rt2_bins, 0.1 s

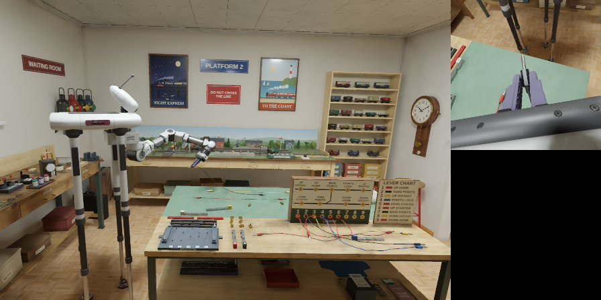R 663 -68 230, -74 -2 -67, -2 100 0, 14. Base. Camera -177 -1907 766, 52 83 -20, 85 -52 3

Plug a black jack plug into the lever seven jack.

0 125 130 150 128 131 148 255 128 128 128
